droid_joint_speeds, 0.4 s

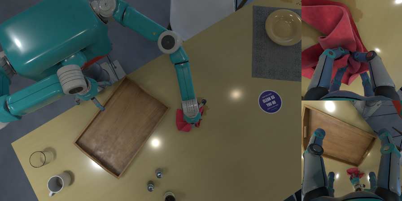R joints 125 28 -74 79 126 -98 -8, 352 30 331, 0 0 -100, 0 100 0, 126, tips 0 -73 123, 72 0 123, 0 72 123, -72 0 123. L joints 86 48 -103 54 -80 53 82, 667 370 21, 35 7 -93, 49 84 25, 10, tips 0 10 122, 16 0 121, 0 -14 121, -13 0 122. Torso joints 560. Camera 603 154 1106, -14 7 -99, 52 85 -1

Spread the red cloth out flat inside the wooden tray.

[0.00, 0.00, 0.00, 0.01, 0.00, 0.00, 0.00, 0.00, 0.000, 0.000, 0.000, 0.000, 0.000, 0.000, 0.000, 0.000, 0.000, 0.000, 0.000, 0.000, -0.18, 0.07, 0.17, -0.46, 0.20, 0.06, -0.63, 1.00, 0.000, 0.000, 0.000, 0.000, 0.000, 0.000, 0.000, 0.000, 0.000, 0.000, 0.000, 0.000, 0.000]
